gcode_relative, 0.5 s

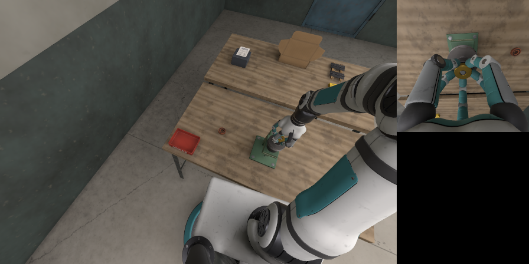R 467 -35 242, 0 0 -100, 89 46 0, 30, tips 0 -22 146, 21 -7 146, 14 18 146, -14 19 146, -21 -7 146. Camera 5 209 924, 47 16 -87, 33 -94 0

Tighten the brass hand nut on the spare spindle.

G91 G1 X0.0 Y0.7 Z-0.4 A-0.1 B0.0 C-56.8 S15.5
